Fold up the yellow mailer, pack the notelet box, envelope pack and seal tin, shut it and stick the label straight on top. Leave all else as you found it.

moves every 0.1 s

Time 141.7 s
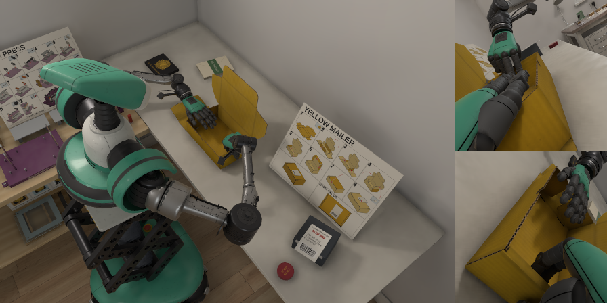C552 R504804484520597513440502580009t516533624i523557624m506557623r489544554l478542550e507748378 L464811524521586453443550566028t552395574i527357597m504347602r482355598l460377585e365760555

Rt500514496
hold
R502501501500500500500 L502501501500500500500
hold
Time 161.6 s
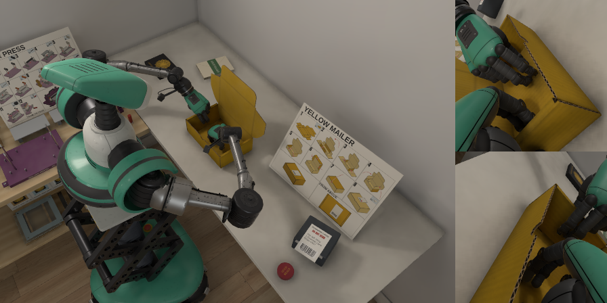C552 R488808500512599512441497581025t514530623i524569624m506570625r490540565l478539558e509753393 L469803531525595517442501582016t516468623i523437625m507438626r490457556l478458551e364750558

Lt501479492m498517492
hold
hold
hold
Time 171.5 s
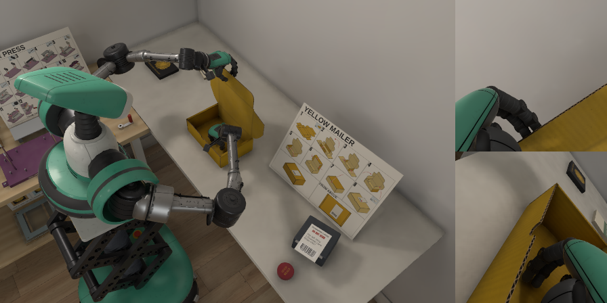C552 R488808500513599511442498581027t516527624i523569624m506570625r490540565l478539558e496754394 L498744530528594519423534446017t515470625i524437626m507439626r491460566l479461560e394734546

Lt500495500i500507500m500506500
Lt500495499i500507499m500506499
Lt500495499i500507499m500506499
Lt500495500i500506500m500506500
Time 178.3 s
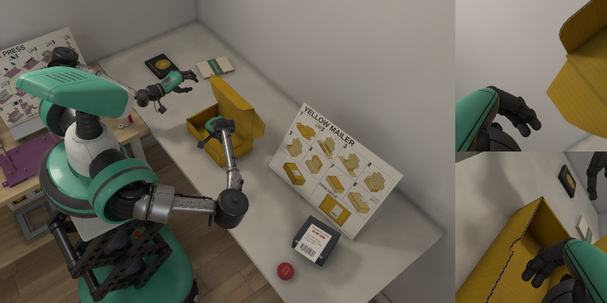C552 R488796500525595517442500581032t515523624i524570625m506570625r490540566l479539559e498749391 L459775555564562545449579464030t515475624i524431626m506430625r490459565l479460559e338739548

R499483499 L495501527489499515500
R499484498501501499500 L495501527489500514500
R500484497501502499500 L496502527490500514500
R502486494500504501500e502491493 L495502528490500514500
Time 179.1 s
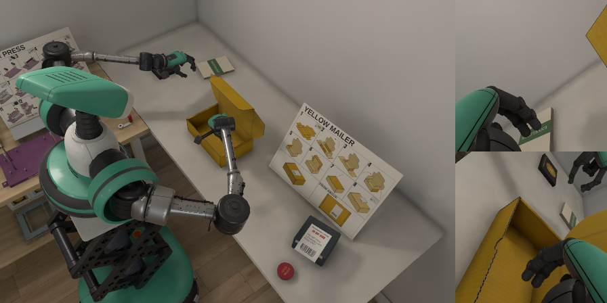C552 R491785492521597512458498591032t515523624i524570625m506570625r490540566l479539559e499744383 L454779579533591523425541447030t515475624i524431626m506430625r490459565l479460559e335733548

R512496476497515509500 L494503530492499511500
R512497476497515509500 L493504531492500511500
R512497476497515509500 L493504531492500510500
R512497476496516509500 L492504531493500510500e517496506
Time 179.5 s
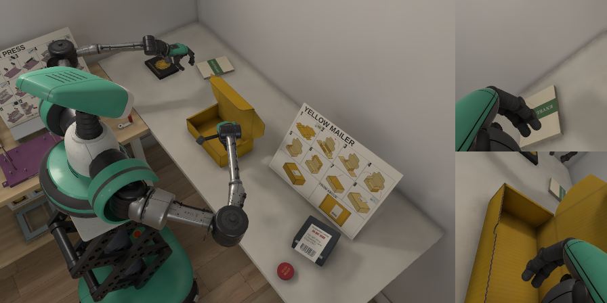C552 R495784481510599505480497598032t515523624i524570625m506570625r490540566l479539559e497742373 L451781592518598512421522443030t515475624i524431626m506430625r490459565l479460559e340732549

R512497475496516508500 L492503530493500510500e518495506
R513496474498516507500 L489502529494500509500
R514496473498516506500e492492474 L485503528495500507500
R513496472498516504500e491489474 L480502527497500505500
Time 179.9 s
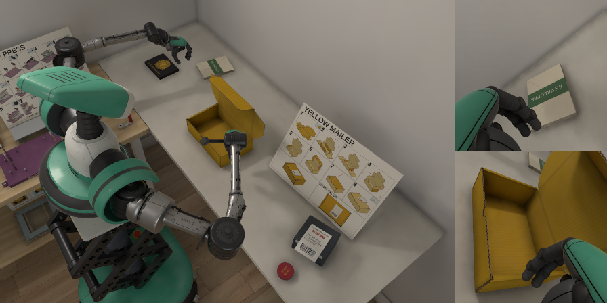C552 R501782469501600501504499600032t515523624i524570625m506570625r490540566l479539559e494740363 L445782605506600503419507442030t515475624i524431626m506430625r490459565l479460559e346731551

R512497472499517502500 L476502526498500504500
R513498471499518501500 L472503526498500503500
R514496470500518500500 L470501526
R514497469500518500500 L469501526499499501500
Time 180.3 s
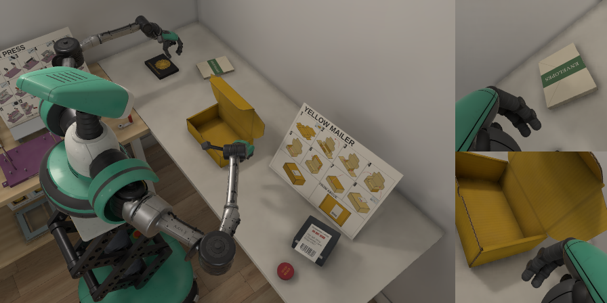C552 R506781457499600501531499595032t515523624i524570625m506570625r490540566l479539559e489736351 L433783616503600501418502442030t515475624i524431626m506430625r490459565l479460559e345731551

R513497470499517500500 L470501525499499501500
R514498470499517500500 L470501525500500502500
R513498472499517500500 L472502523500500502500
R508498482499511500500 L482501514
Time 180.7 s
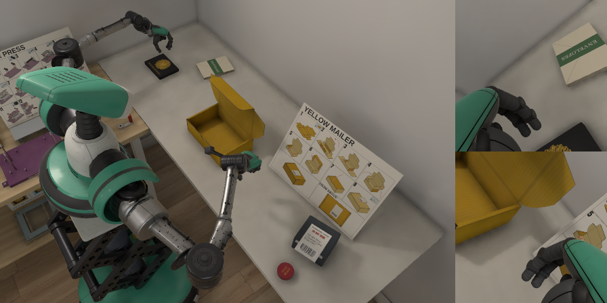C552 R511780444499600500553500585032t515523624i524570625m506570625r490540566l479539559e482733341 L421784626501600500419500442030t515475624i524431626m506430625r490459565l479460559e345732551

hold
R500500500500500500500
hold
hold
hold
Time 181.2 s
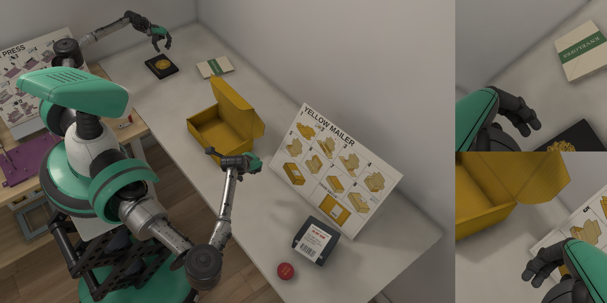C552 R512780444499600500554500584032t515523624i524570625m506570625r490540566l479539559e481732340 L421783627500600500418500442030t515475624i524431626m506430625r490459565l479460559e345732551

hold
L499499500
L498498500
hold
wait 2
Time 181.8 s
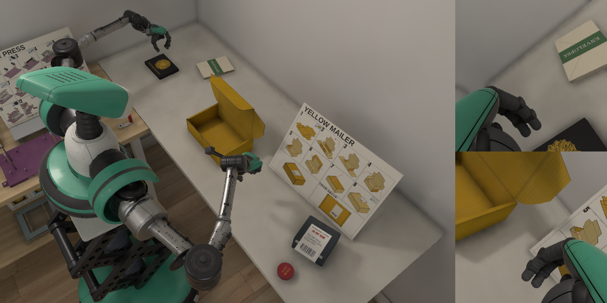C552 R512780444499600500554500584032t515523624i524570625m506570625r490540566l479539559e481732340 L420783627500600500419500442030t515475624i524431626m506430625r490459565l479460559e344732551

Lt500501500i500499500
Lt499510501i500487500m500494500r500500503l500501501
Lt497531500i500468497m500478500r499498518l501502509
Lt500548490i498453488m499460494r497468545l498490534
Lt501546482i497459484m498451484r494428541l493452543
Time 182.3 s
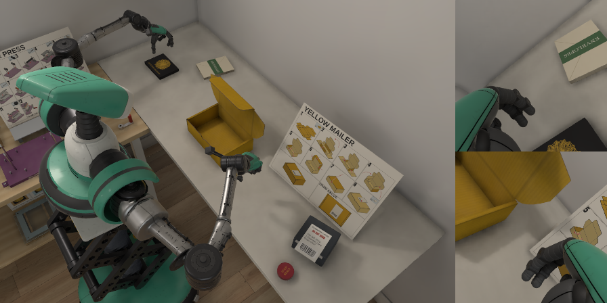C552 R512780444499600500554500584032t515523624i524570625m506570625r490540566l479539559e481732340 L420783627500600500419500442089t514506624i524398622m506407625r489455591l479462574e344732551

Lt500529483r499422518l489418515
Lt501513490i499487491m499484491l491432492
Lm500493496r503481493l497467482
Lt501502497m500496497r501489493l502491491
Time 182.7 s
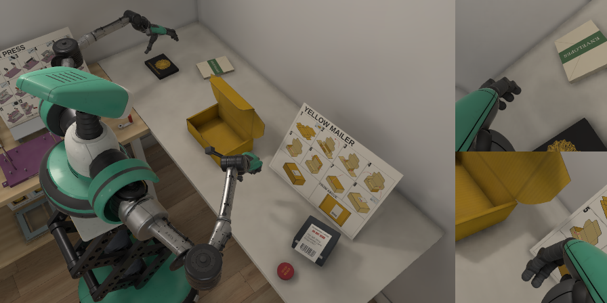C552 R512780444499600500554500584032t515523624i524570625m506570625r490540566l479539559e481732340 L420783627500600500418500442096t515536607i521371608m504372610r488377609l468380590e344732551

L498503500t500497503i500504503m500502502r500497499l503498497
L493512502t500496503i500502501m500502501
L490522504t499500500i499500500m500500501r500499500
L493528503t500498501i500499500m500501500r500500501
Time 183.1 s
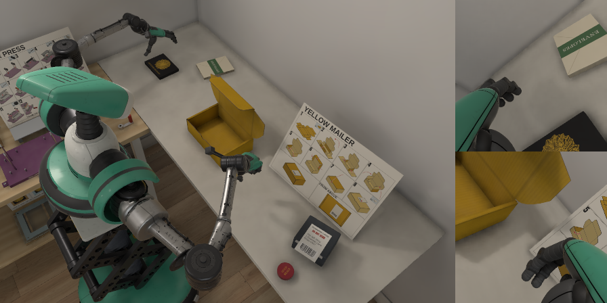C552 R512780444499600500554500584032t515523624i524570625m506570625r490540566l479539559e481732340 L418788627500600500419500442096t515533609i521373608m504372610r488373607l471381590e344733551

L498530501t500491506i500504503m500503502
L500531500t500499502i500502502m500502502
L500527500t500497502i500502501m500501501
L500515499t500504497i500499500m500499500
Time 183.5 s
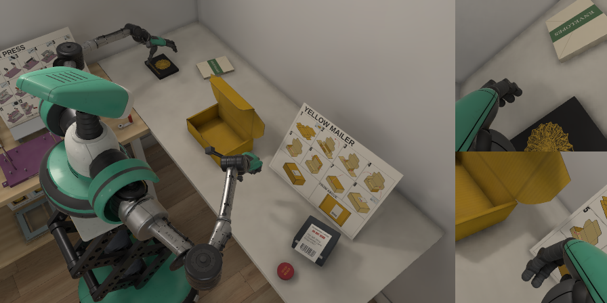C552 R512780444499600500554500584032t515523624i524570625m506570625r490540566l479539559e481732340 L417801628500600500418500442096t515530612i521375610m504374612r488373608l471381590e345736551

Lt500502499i500500501m499500500
L499500500m499500500
Lm500501500
Lt500501499m501500500
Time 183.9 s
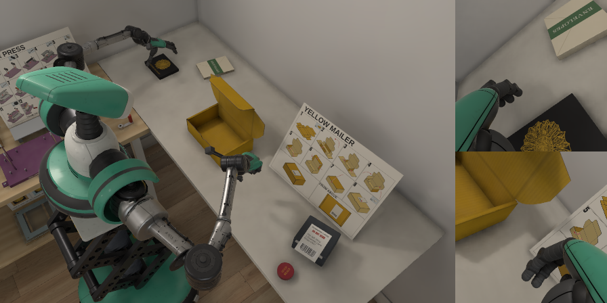C552 R512780444499600500554500584032t515523624i524570625m506570625r490540566l479539559e481732340 L417802628500600500419500442096t515531611i521374611m503374612r488373608l471381590e346737551

L500502500t500496502i500506504m501504503r500505504l501505505
L500509500t500491506i500511508m500509507r500510508l501510509e503499501
L500516501t500489508i500513509m500512509r500513509l500512510
L500519501i500513508m500512508r500514508l500511508
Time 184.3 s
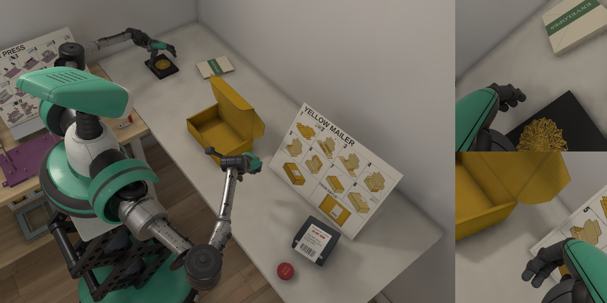C552 R512780444499600500554500584032t515523624i524570625m506570625r490540566l479539559e481732340 L417806628500600500418500442096t515524617i521384619m504383619r488383616l472390599e347737551

L500518500t500495502i500512506m500512506r500513506l500507505
Lt500497501i500507503m500505503r500505503
L500502500t500506497i500504502m500504502r500503501
Lt500510494i500498500m500504501r500503500
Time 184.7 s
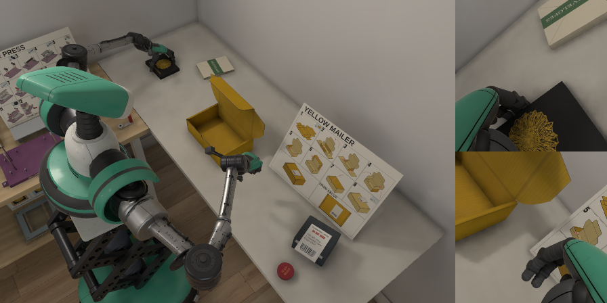C552 R512780444499600500554500584032t515523624i524570625m506570625r490540566l479539559e481732340 L418811628501600500419500442096t515520619i521394624m504392624r488393621l472397603e348739551

Lt500496501i500502500m500501500r500504500l500501501
Lt500483506i500507502m500502500r499501500l501500500
Lt500476508i500510503m500504501r499501500l500501501
hold
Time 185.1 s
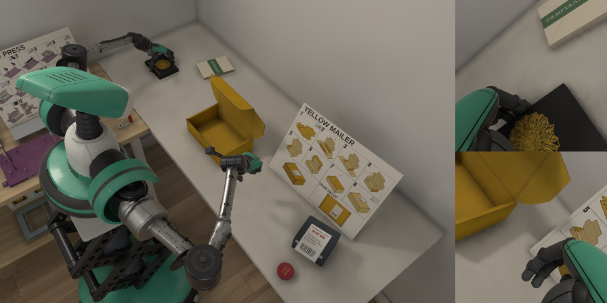C552 R512780444499600500554500584032t515523624i524570625m506570625r490540566l479539559e481732340 L417810628500600500419500442096t515520618i521397625m504397625r487397621l472398604e348739551

Lt501482505i499510502r500501500
Li499512503m500503500r500504501
Lt501486504i499513503m500504500r501505501
Lt500487504
hold
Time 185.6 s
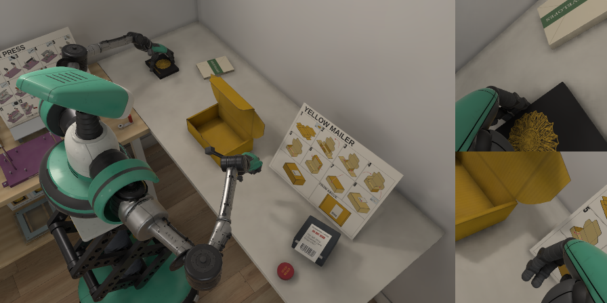C552 R512780444499600500554500584032t515523624i524570625m506570625r490540566l479539559e481732340 L417810628500600499418500442096t515518619i521397625m504397625r488398621l472399604e348738551

L500500500
L500498500
L500494500
L500489500
L500482500
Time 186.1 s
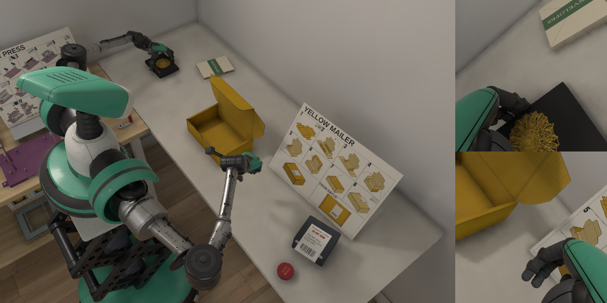C552 R512780444499600500554500584032t515523624i524570625m506570625r490540566l479539559e481732340 L417808628500600500419500442096t515519619i521398625m504398625r488398622l472399604e348738551

L500472499
L500464499
L500461499t500488503i500502501m499500500r500498500l500499499
L500460500m500499500r500496500
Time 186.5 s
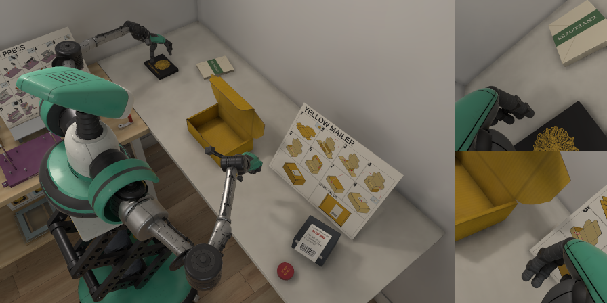C552 R512780444499600500554500584032t515523624i524570625m506570625r490540566l479539559e481732340 L417794628501600500419500442085t515503624i520407628m504400626r488400622l472399604e344734551

L500463500t500522492i501490498m500496500r500496499
L500479500t500521494l500499500
Lt500508498l500499500
L500500500t500495503
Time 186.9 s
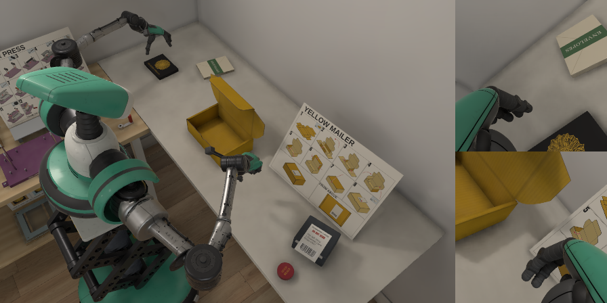C552 R512780444499600500554500584032t515523624i524570625m506570625r490540566l479539559e481732340 L417784628500600500419500442096t515519619i521399626m504397626r488396621l472397603e343732551

hold
Lt500496502
Lt502495502
L499504500t500501499i500493497m500495497r500495498l500496497
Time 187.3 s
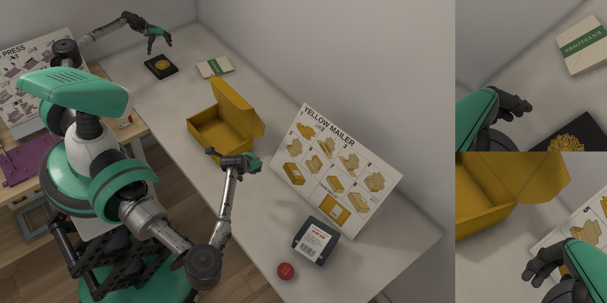C552 R512780444499600500554500584032t515523624i524570625m506570625r490540566l479539559e481732340 L417784628500600500419500442096t516512623i521399626m504396626r488396621l472397603e343732551

L499508500t499512494i500484492m500489494r500486494l500491494
L500510499t499519489i500478487m500481489r500484492l499483486
L500509499t498516490i500481487m500486491r500484490l499486488
L499510499t500509493i500490491m500490493
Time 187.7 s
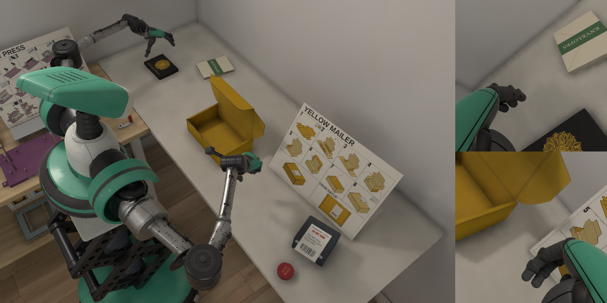C552 R512780444499600500554500584032t515523624i524570625m506570625r490540566l479539559e481732340 L417788628500600500418500442096t515529613i521379615m504379615r488379613l471383592e343733551

L499510499500499500500l499496496
L499509499
L499509499l499497496
L499510500
